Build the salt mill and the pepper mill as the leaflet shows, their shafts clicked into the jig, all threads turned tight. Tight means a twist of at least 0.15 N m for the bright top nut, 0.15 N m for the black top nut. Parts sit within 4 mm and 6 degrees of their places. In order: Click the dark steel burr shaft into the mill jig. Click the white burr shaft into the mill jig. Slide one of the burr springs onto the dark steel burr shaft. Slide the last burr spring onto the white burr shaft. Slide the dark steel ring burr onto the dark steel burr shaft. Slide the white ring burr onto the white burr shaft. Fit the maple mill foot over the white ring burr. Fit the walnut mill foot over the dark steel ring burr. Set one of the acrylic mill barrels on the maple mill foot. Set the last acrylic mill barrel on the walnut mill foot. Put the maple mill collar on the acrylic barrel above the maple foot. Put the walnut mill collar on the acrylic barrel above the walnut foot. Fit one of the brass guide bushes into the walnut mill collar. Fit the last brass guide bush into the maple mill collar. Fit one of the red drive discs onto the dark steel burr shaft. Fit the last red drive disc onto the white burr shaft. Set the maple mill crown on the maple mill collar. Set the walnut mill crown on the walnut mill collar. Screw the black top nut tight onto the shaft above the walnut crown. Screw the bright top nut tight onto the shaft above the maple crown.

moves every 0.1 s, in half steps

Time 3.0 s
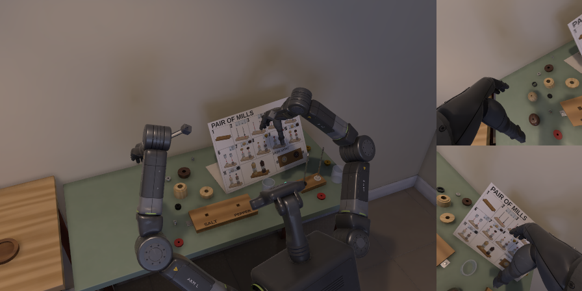C539 R549726540500600500444500583096t515488623i521606624m504606625r487607622l472604602e623727518 L447711479500600500556500417096t515512623i521394624m504394625r487393622l472396602e456721407

R501498498 L501498498
Lm500502500
Li498500500m500519499r500511501l500502501
Li496500500m500544485r500542494l502524507
Li495500500m501556462r502564467l506554496
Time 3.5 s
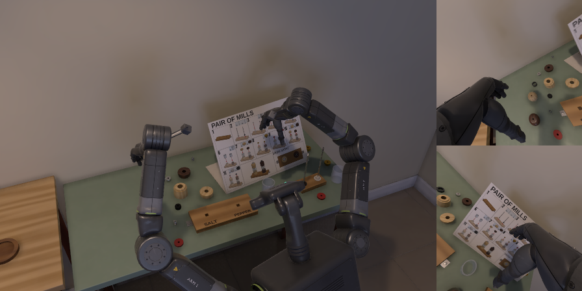C539 R549726540500600500444500583096t515488623i521606624m504606625r487607622l472604602e623727518 L447711479500600500556500417087t515512623i518395624m504426618r487421621l473409608e456721407

Lm502543456r503552448l507562468
Li498500500m502519468r502525453l504539454
Lr501504475l501512464
Lm501501494l500500483
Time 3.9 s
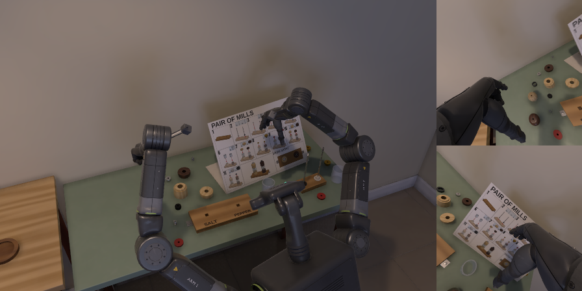C539 R549726540500600500444500583096t515488623i521606624m504606625r487607622l472604602e623727518 L447711479500600500556500417072t515512623i516395624m506456579r490460568l478461564e456721407

Lm500500495r500500497
Rm500498500 Ll501500497
Ri498500500m500481499r500489501l500498501
Ri496500500m500456485r500458494l502476507
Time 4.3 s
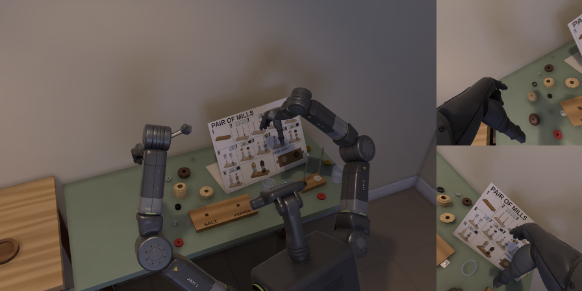C539 R549726540500600500444500583096t515488623i520606624m504595625r487600622l472603603e623727518 L447711479500600500556500417072t515512623i516395624m506456574r490460566l479461560e456721407

Ri495500500m502444462r502436467l506446496
Rm502457456r503448447l507438468
Ri498500500m502481468r502475456l504461454
Rr501496478l502488462
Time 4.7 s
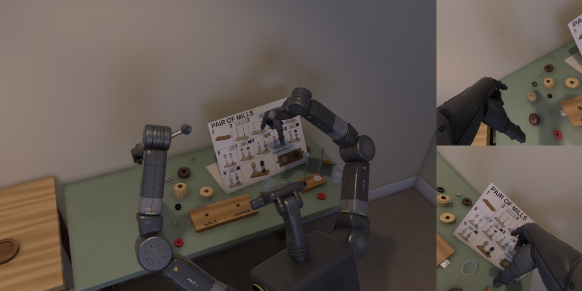C539 R549726540500600500444500583071t515488623i516604624m506544580r490540572l478538570e623727518 L447711479500600500556500417072t515512623i516395624m506456574r490460566l479461560e456721407

Rm500499494
Rm500500495r500501495l501500494
R504488495 L504488495e500500509
R506470492502500501500r500500498e493488501 L507470490502500501500e498494519
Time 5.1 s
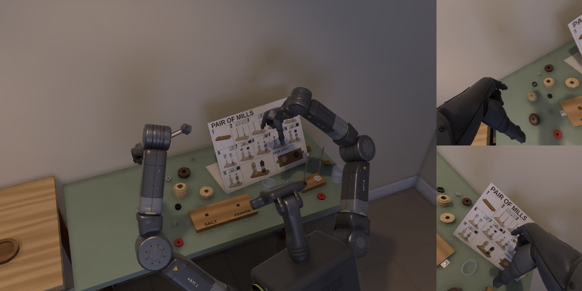C539 R549725540500600500444500583072t515488623i516605624m506544575r490540567l479539560e623727518 L447710479500600500556500417072t515512623i516395624m506456574r490460566l479461560e456721407

R507450488r500500499e491472500 L509450489e502482525
R507436490504500502500e488460497 L509436489504500502500e508468527
R505432493e489450491 L505432493e518458529
R501444498e491452490 L501444498e518460523
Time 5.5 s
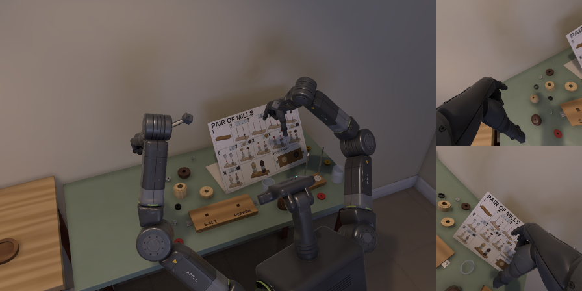C539 R550713538499600502444498583072t515488623i516605624m506544574r490540567l479539560e622720517 L449698477500600502556502417072t515512623i516395624m506456574r490460566l479461560e458715412

R497456503e493456491 L497454503e517460516
R496462505498500499500e497460492 L497462503497500501500e513462510
R498460504e498458490 L497460503e514460508
R498464504e499460493 L498466504498500499500e512466507
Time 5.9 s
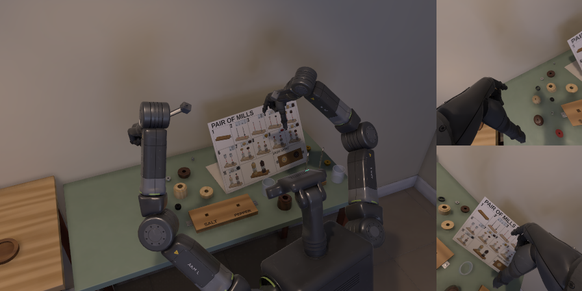C539 R549705539500600501444499583072t515488623i516605624m506544574r490540567l479539560e621711515 L448690478499600501556501417072t515512623i516395624m506456574r490460566l479461560e461707414

R498482506498500499500e502472496 L497482507e504478506
R496496505e497488501 L495498507
R497504503e497502503
hold
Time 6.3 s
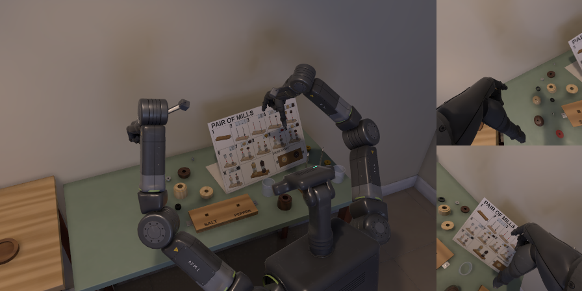C539 R548705541500600500444500583072t515488623i516605624m506544574r490540567l479539560e621708515 L447690479500600500556500417072t515512623i516395624m506456574r490460566l479461560e461705414

L502494496500500500500
R504492495
B501500499
L503496497 B507503491
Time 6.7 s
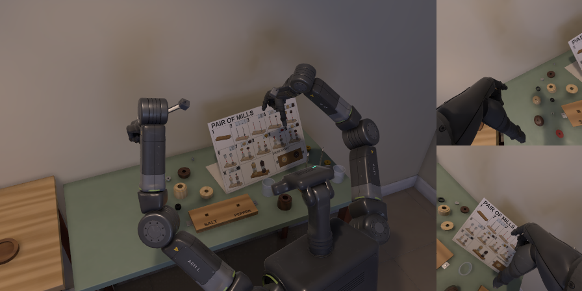C539 R549704541500600500444500583072t515488623i516605624m506544574r490540567l479539560e621708515 L447690479500600500556500417072t515512623i516395624m506456574r490460566l479461560e461705414

B520507475
B534511457
B544513445
B546514443
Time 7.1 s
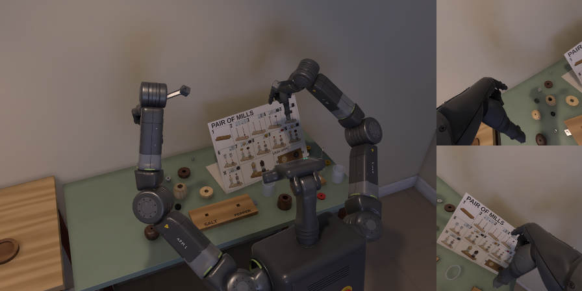C539 R555705553500600500455500589072t515488623i516605624m506544574r490540567l479539560e624708518 L447690505500600500545500411072t515512623i516395624m506456574r490460566l479461560e454705435

B541513449
B528509465
B512504484
hold
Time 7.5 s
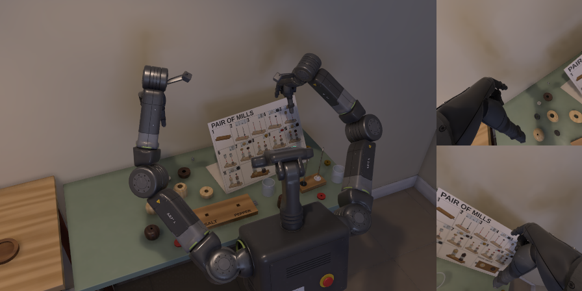C539 R561705562500600500463500593072t515488623i516605624m506544574r490540567l479539560e627708520 L449690523500600500537500407072t515512623i516394624m506456574r490460566l479461560e449705456

hold
hold
hold
hold
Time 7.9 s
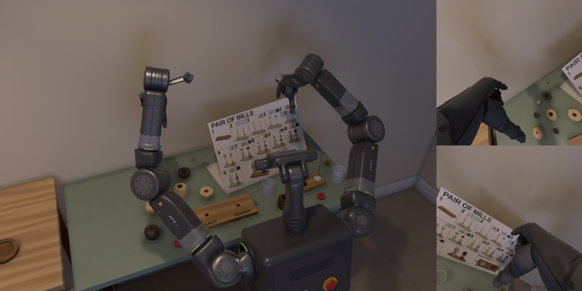C539 R561705561500600500463500593072t515488623i516605624m506544574r490540567l479539560e627708520 L449690522500600500537500407072t515512623i516395624m506456574r490460566l479461560e449705456

hold
hold
hold
hold
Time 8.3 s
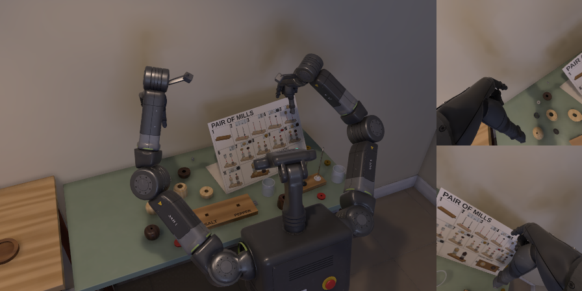C539 R561704561500600500463500593072t515488623i516605624m506544574r490540567l479539560e627708520 L449689522500600500537500407072t515512623i516395624m506456574r490460566l479461560e449705456

hold
hold
R500500490500506502500t500505501i499495501
R502502478500512502500t500511501i499489501e512494492
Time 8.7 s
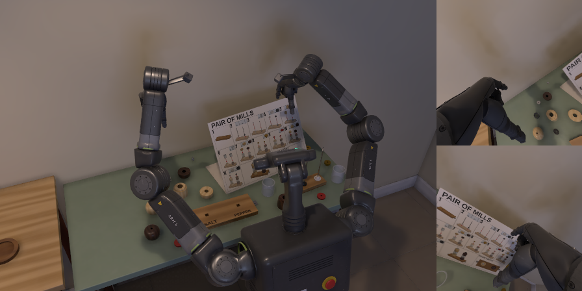C539 R561705560499600500465500594068t515490624i515602625m506544574r490540567l479539560e627708520 L449690522500600500537500407072t515512623i516395624m506456574r490460566l479461560e449705456

R503506460499522506500t500511501i500489501e523486484
R506512446499532508500t500513500i500488500e528480479
R506518436498538510500t500512500i500487500e533476474
R506524434498540510500t500513500i500487500e534472468
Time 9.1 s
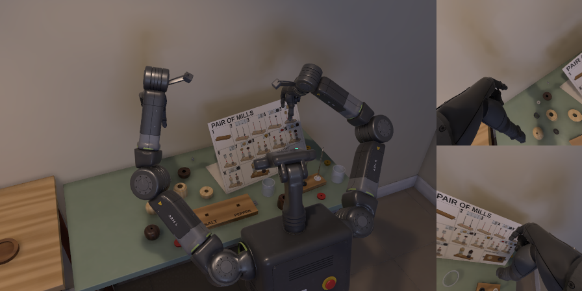C539 R562708550494600500485499599044t515506624i515586625m506544574r490540567l479539560e632705516 L449690522500600500537500407072t515512623i516395624m506456574r490460566l479461560e449705456

R508528436498540510500t500514500i500487500e533468463
R509532441498542510500t500502500i500498500e526476470
R511536443500542510500t500505500i500494500m500500499r500500498l500500499e518486481
R512540445500542510500t500501500m501500500r500500499l500501500e512496490
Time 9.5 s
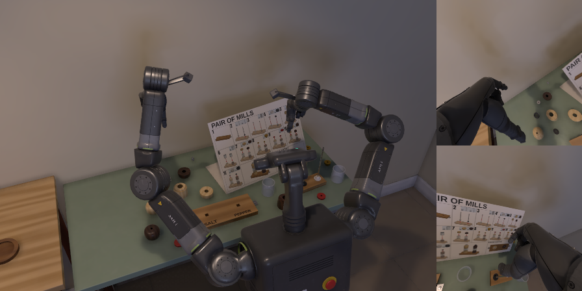C539 R563714539488599502512499599031t515514624i515577625m506544574r490540566l479539559e638700511 L449690522500600500537500407072t515512623i516395624m506456574r490460566l479461560e449705456

R515542450500542510500t500503500
R515544452502542511500t500504500l500500501
R516548456502542511500i500497500
R516552458502542511500t500509499i501491499m499500498r500500498l500500498
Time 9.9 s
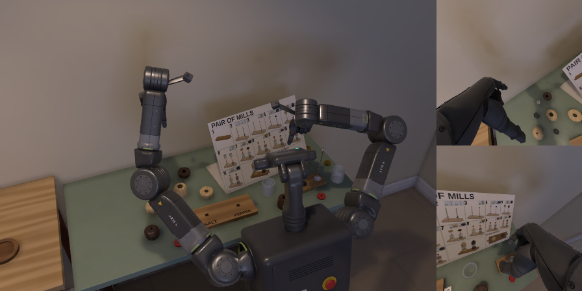C539 R566724531482598508538500592025t515518624i515573625m507544574r490540566l479539560e640700509 L449690522500600500537500407072t515512623i516395624m506456574r490460566l479461560e449705456

R517554463504542509500t500501500i500499500m499500500r500500501l501500500e505486487
R519556465504542509500i500503500r500500501e504478480
R520554469504542509500l500500501e499482486
R522558471504544509500t500499500
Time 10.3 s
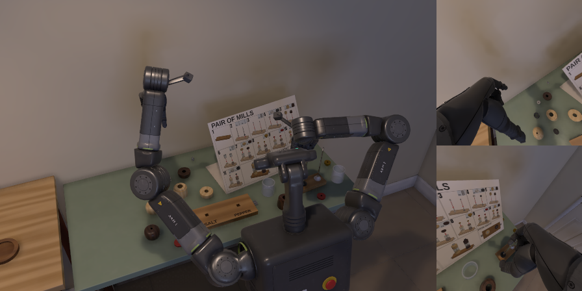C539 R569734525479596516562500578025t515519624i515574625m506544574r490540566l479539560e641697507 L449690522500600500537500407072t515512623i516395624m506456574r490460566l479461560e449705456

R520560477507542507500
R520560481507542505500 L500498498
R521560486507542505500
R522562490507542505500e478498508
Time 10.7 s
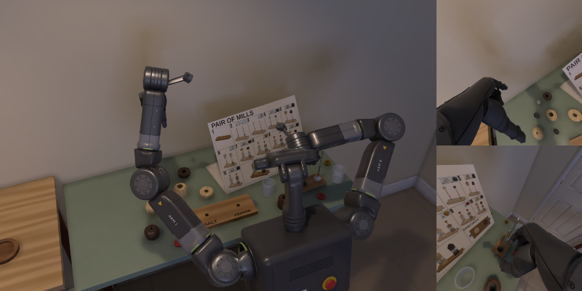C539 R573746523481595527581500558025t515520624i515574625m506544574r490540566l478539560e637697509 L449690522500600500537500407072t515512623i516395624m506456574r490460566l479461560e449705456

R521562494509542506500e478486500
R521560498509542506500e474484499
R522558504509542506500e472492507
R523560508509542504500
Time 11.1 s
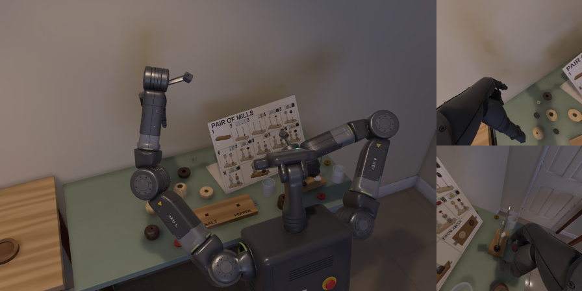C539 R577758523487592537594500534025t515520624i515574625m506544574r490540566l478539560e633695509 L449690522500600500537500407072t515512623i516395624m506456574r490460566l479461560e449705456

R524560515509542504500
R523556519510542502500
R522554522510540502500
R520548524510538500500
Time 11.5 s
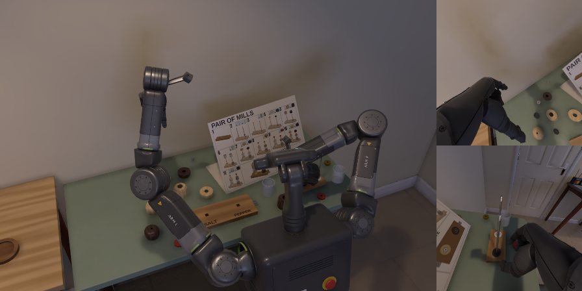C539 R582769528497589545600500508025t515520624i515574625m506544574r490540566l478539560e628699514 L449690522500600500537500407072t515512623i516395624m506456574r490460566l479461560e449705456

R515538519508530501500
R510524514506520501500
R505510507502510500500
hold
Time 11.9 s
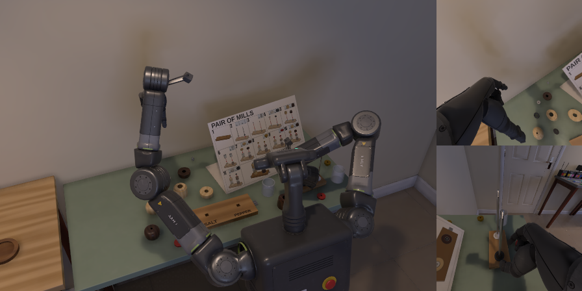C539 R584774531502588548600500495025t515520624i515574625m506544574r490540566l478539560e625702517 L449690522500600500537500407072t515512623i516395624m506456574r490460566l479461560e449705456

hold
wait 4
R503496496
hold
hold
